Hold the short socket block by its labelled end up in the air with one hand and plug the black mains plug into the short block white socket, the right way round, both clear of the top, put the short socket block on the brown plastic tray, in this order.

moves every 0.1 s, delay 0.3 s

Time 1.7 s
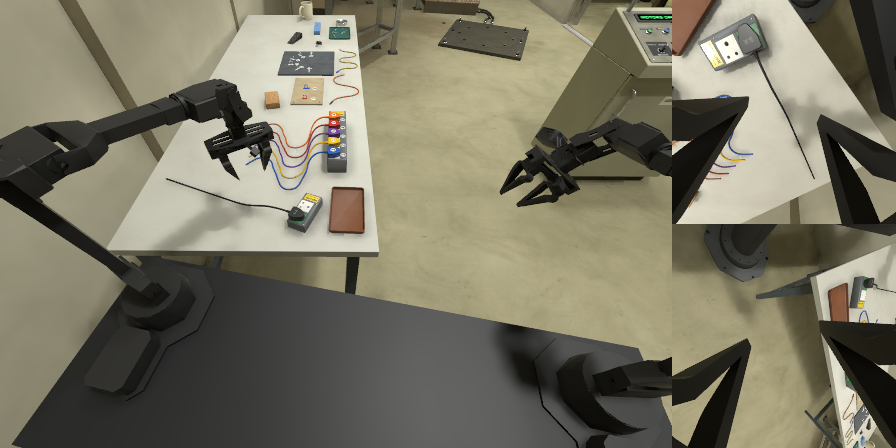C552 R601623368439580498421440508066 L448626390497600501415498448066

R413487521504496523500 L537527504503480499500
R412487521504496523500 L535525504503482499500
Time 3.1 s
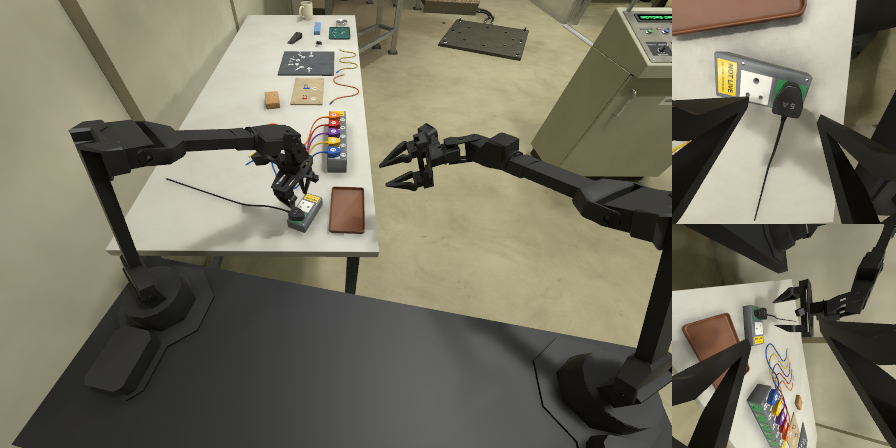C552 R531617383405532493468405498066 L474651391495600502456500410066

L499503501500499500500
L494509500499499500500
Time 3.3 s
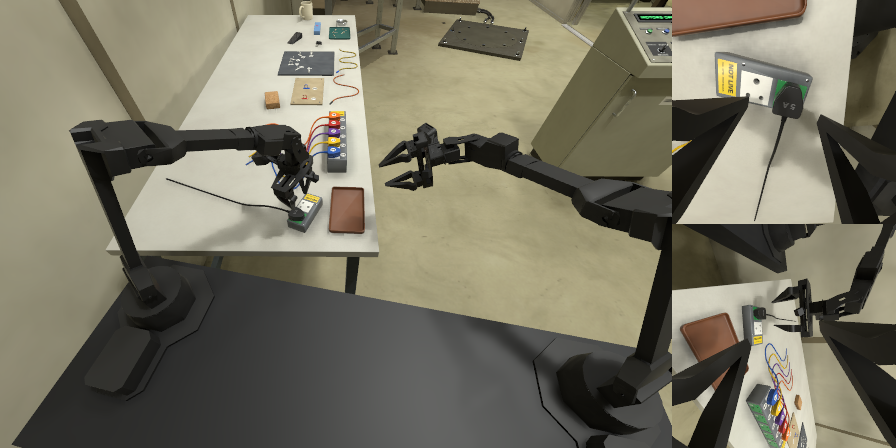C552 R531617383405531493469405498066 L474651391495600502456500410066

L490515499498499500500
L488519499498498500500
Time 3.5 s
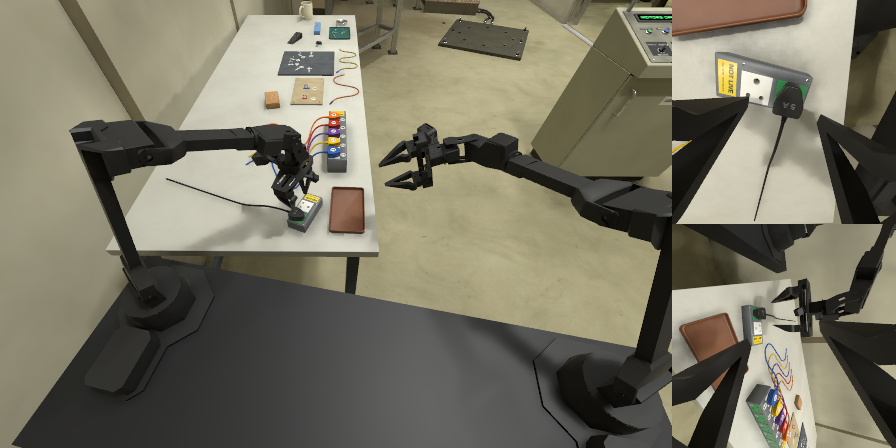C552 R531617383405531493469405498066 L475651391495600502456500410066

L490522499
L492523499
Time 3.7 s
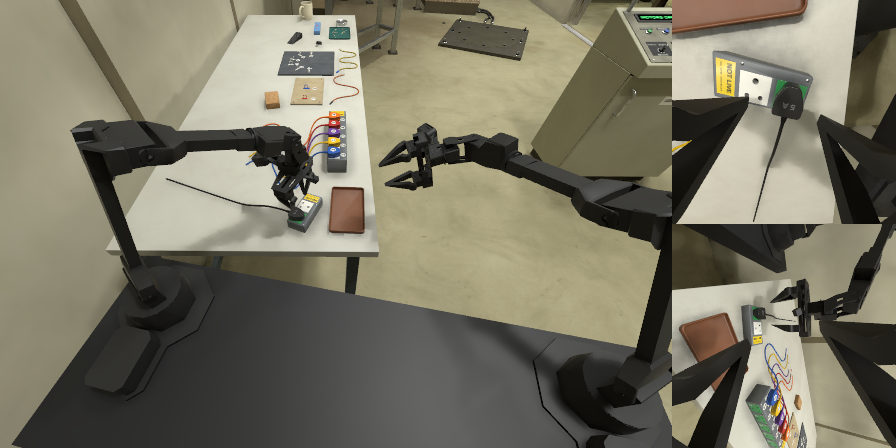C552 R531617383405531493469405498066 L474652391495600501456499410066

L494523499499499499500
L496520500
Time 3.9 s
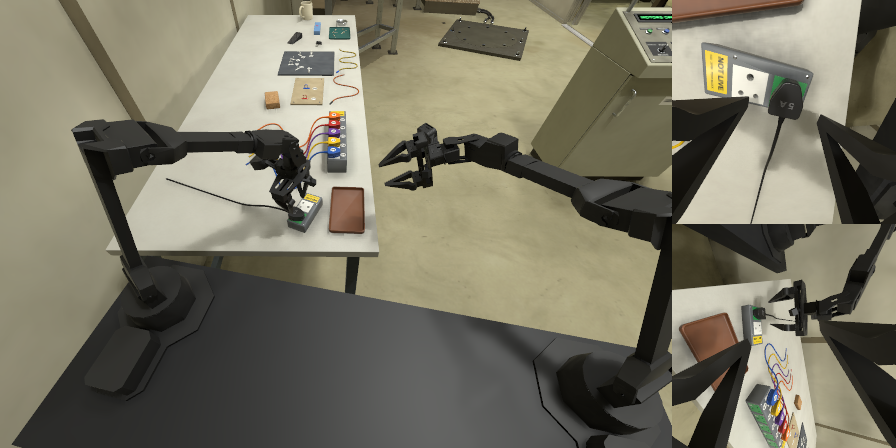C552 R531617383405531493469405498066 L472655390495600500457498410066

L498518501
L499514501
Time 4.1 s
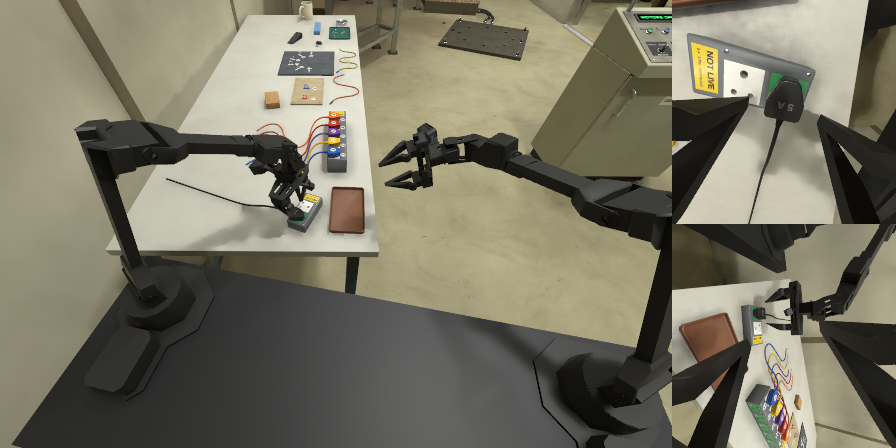C552 R531617383405531493469405498066 L471659390495600500458497409066

L500510501
L500506500
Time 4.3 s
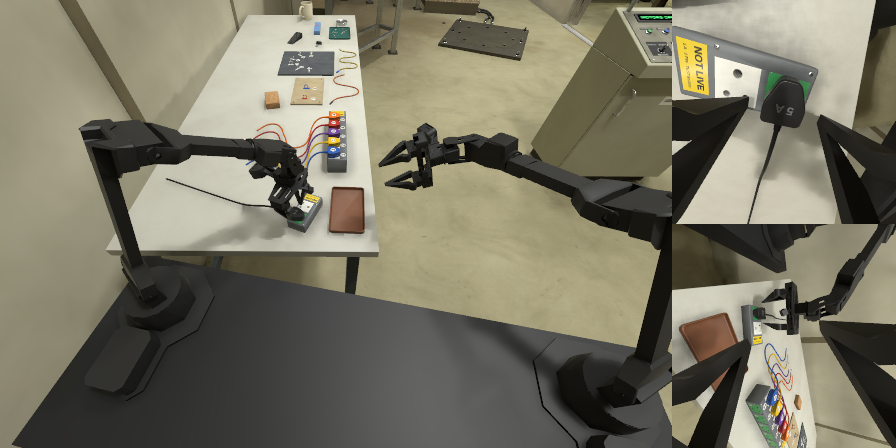C552 R531617383405531493469405498066 L470662390495600499458497409066

hold
hold
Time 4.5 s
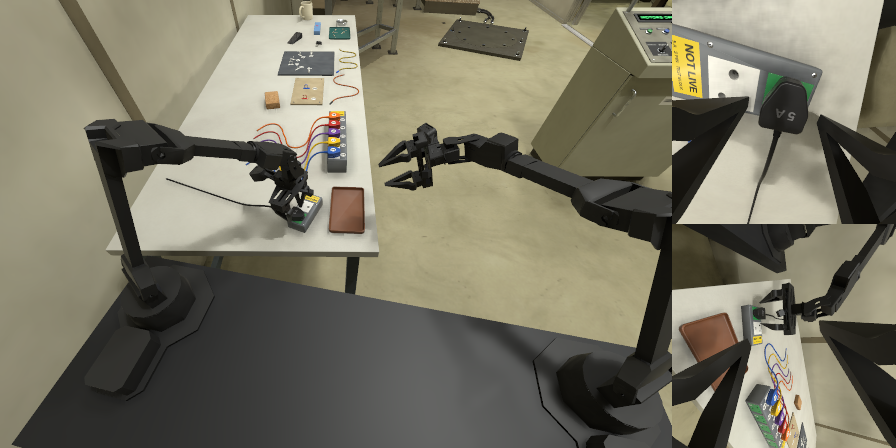C552 R531617383405531493469405498066 L470665390495600499458497409066

hold
L501500501501500500460
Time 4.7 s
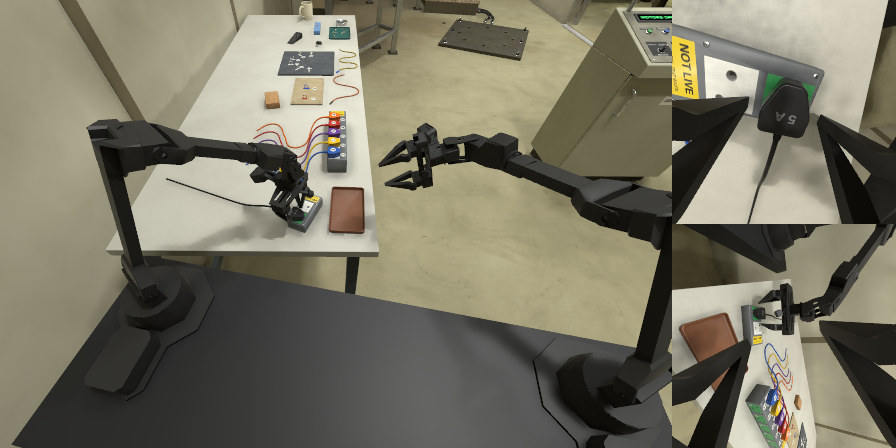C552 R531617383405531493469405498066 L470666390495600499458497409066

L501500501501500500460
L501499501501500500460
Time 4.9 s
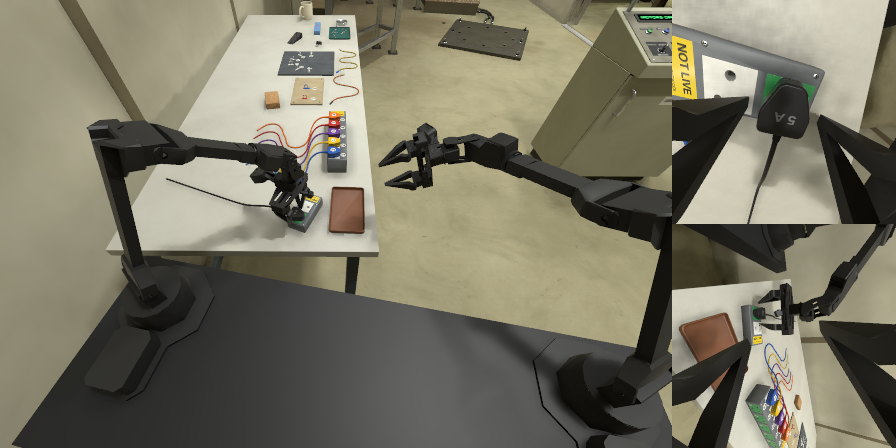C552 R531617383405531493469405498066 L470666390495600499458497409066

L501499500500500499490
L501499500500500499490
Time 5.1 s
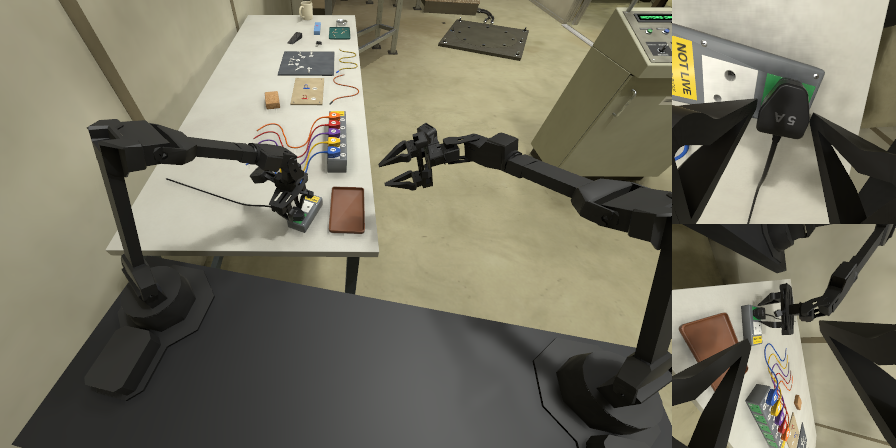C552 R531617383405531493469405498066 L470666390495600499458497409040

L501499500500500499490
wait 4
L504485503502501498500
L506472506504501496500
L508461505504503496500
L510450505505505495500
L513442503505509494500
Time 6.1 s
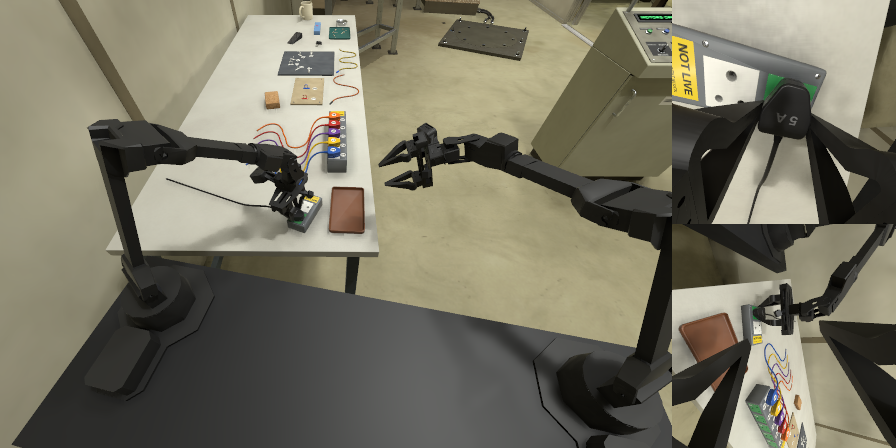C552 R531617383405531493469405498066 L470666390495600499458497409039

L515440502506514493500
L519441501506520492500
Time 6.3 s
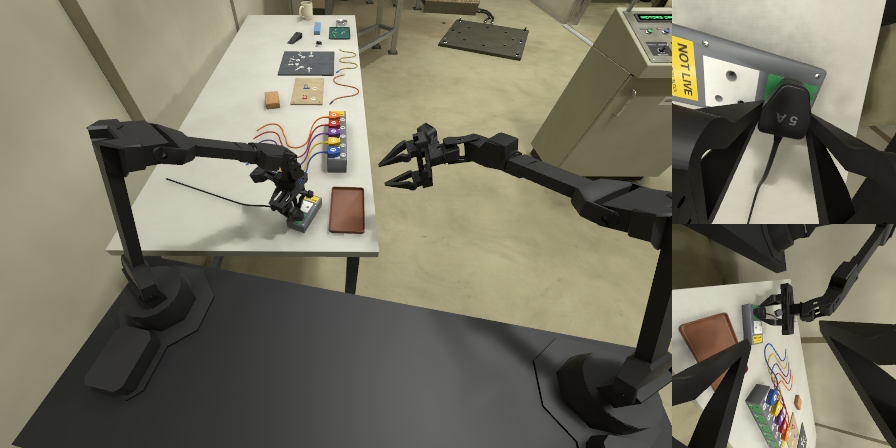C552 R531617383405531493469405498066 L470665390494600498457496410039

L522445500506525492500
L525448499506530492500
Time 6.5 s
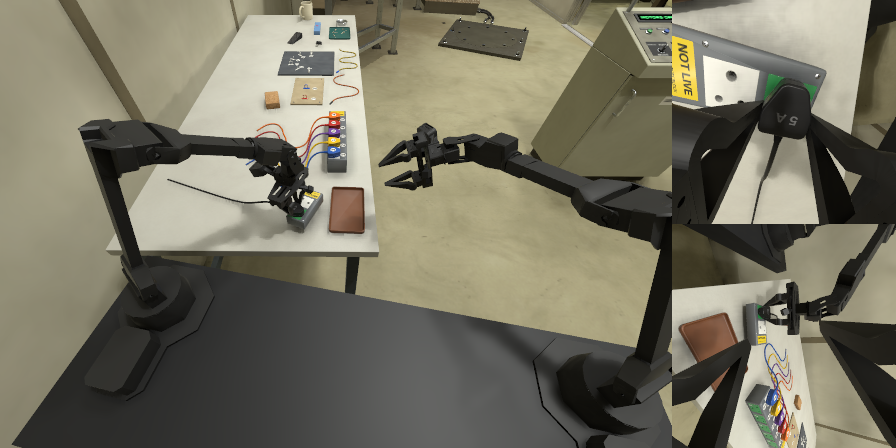C552 R531617383405531493469405498066 L471659390495600499454497411039

L526451498506533491500
L527452498506535491500
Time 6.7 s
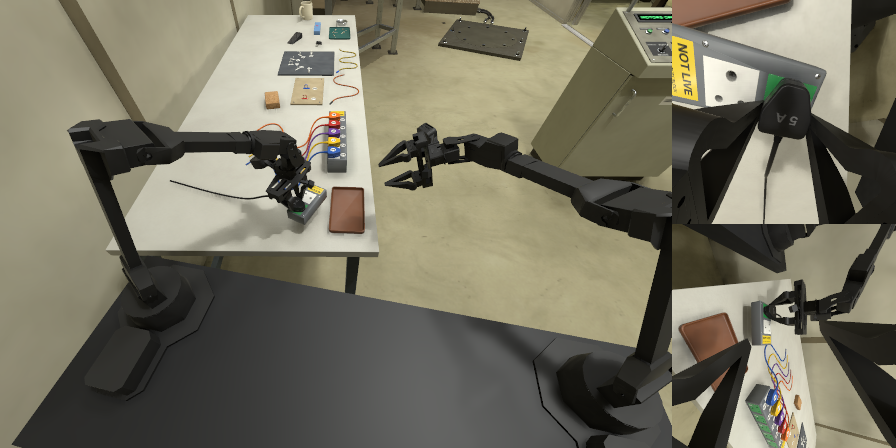C552 R531617383405531493469405498066 L472653390497600500446498416039

L527454497506536491500
L527458497505536491500
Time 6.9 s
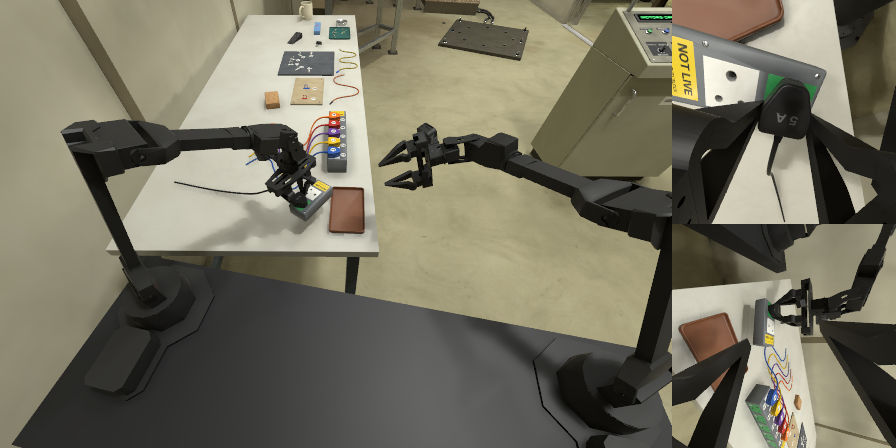C552 R531617383405531493469405498066 L475649389499600501434500425039

L527463496504535492500
L526468496504533493500
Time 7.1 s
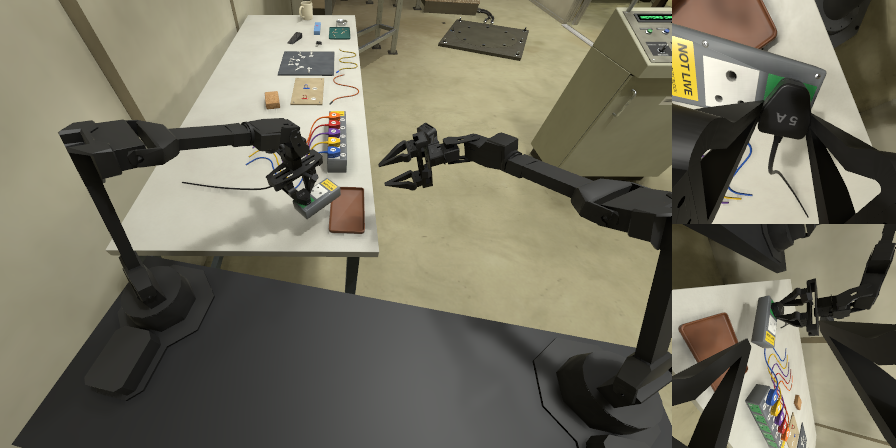C552 R531617383405531493469405498066 L479645389502600502421503439039

L523473497503529494500
L519478497502523495500
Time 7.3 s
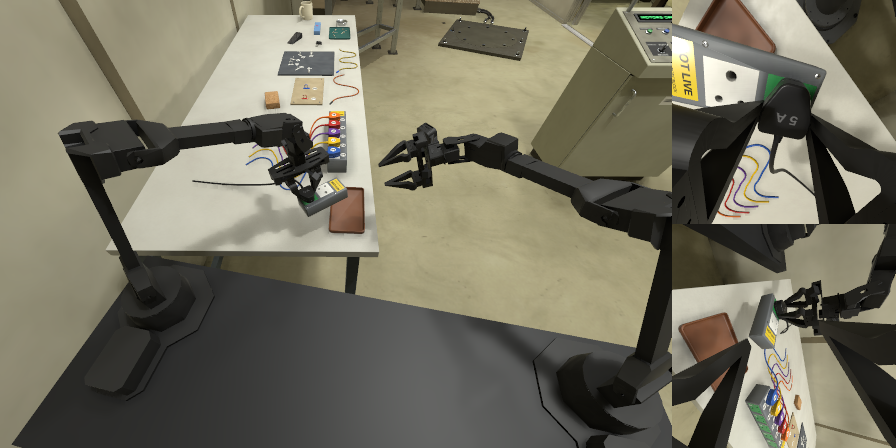C552 R531617383405531493469405498066 L482641388505600502410505456039

L514483498502516496500
L510487499501510497500
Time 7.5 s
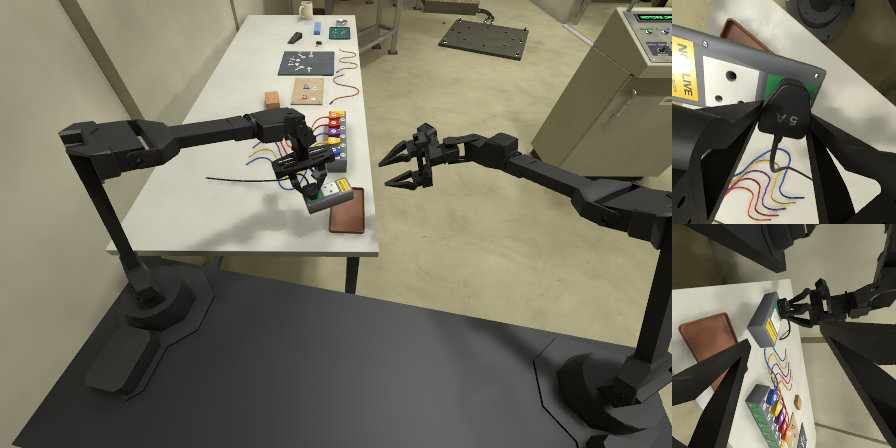C552 R531617383405531493469405498066 L486637387508600502404508474039

hold
L505491501501502498500
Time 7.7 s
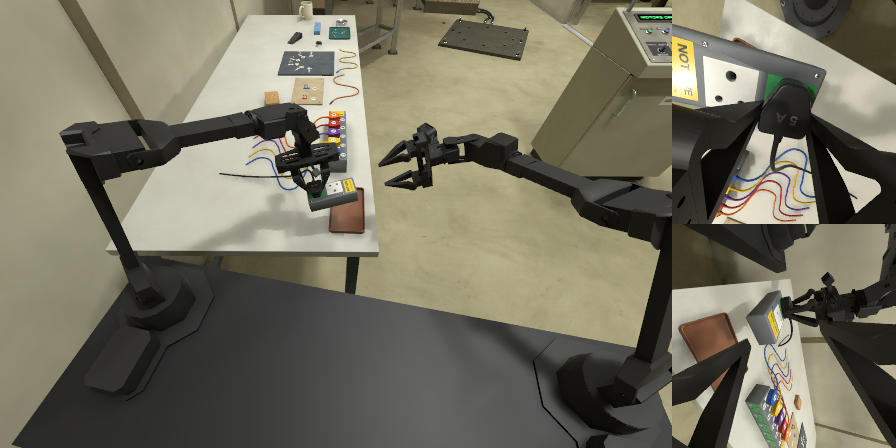C552 R531617383405531493469405498066 L488635387510599501401510488039

hold
hold
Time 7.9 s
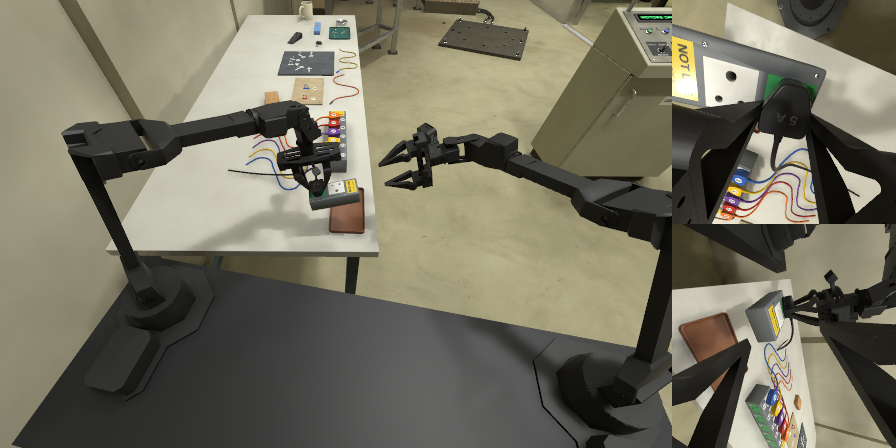C552 R531617383405531493469405498066 L489634386511599501401511494039

hold
R496494501
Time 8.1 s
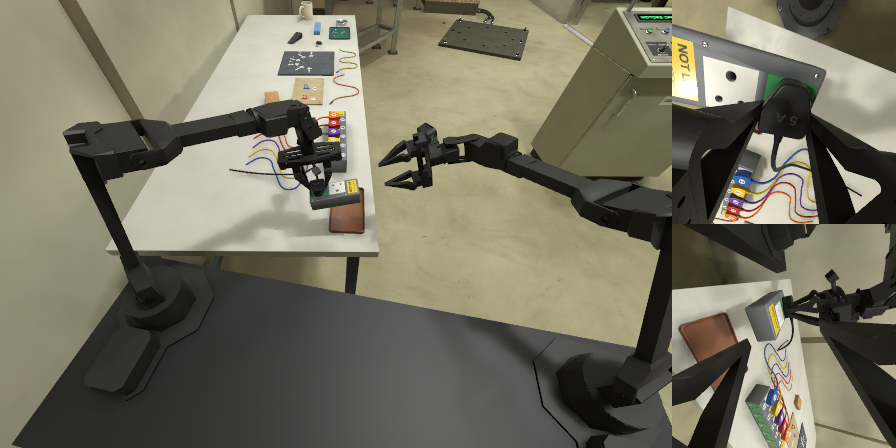C552 R531617383405531493469405498066 L490633386511599500401511496039

R492498501501500502500
R486505502500500503500
R481511503499500504500
R476516503498499504500
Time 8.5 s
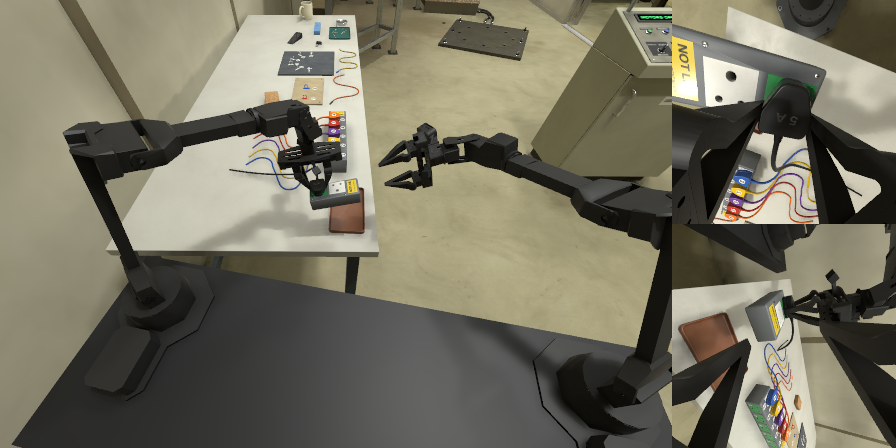C552 R531618383405531493469405498066 L490633386511599500401511496039

R473518502498499504500
R471517501498499504500
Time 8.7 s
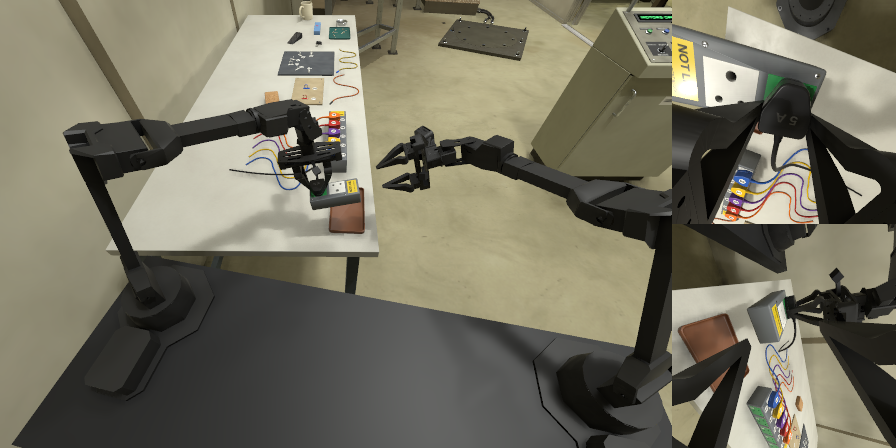C552 R529620383405530492470405499066 L490633386511599500401511496039

R470514500
R470508500500500503500
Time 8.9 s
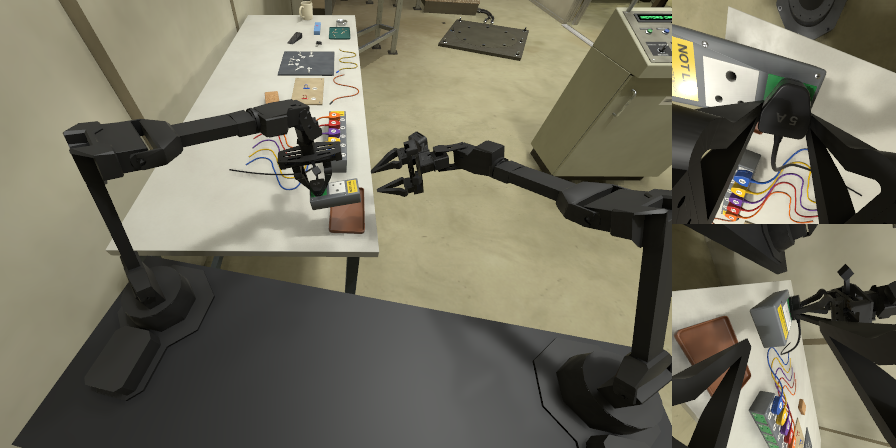C552 R526624384405529491471404501066 L490633386511599500401511496039

R470503500
R471499499
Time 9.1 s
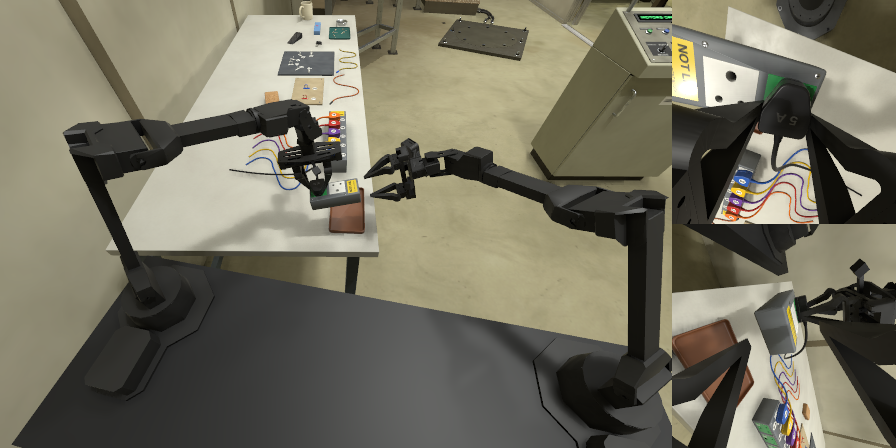C552 R522628384404528490472404503066 L490633386511599500401511496039

R474497499
R479495499
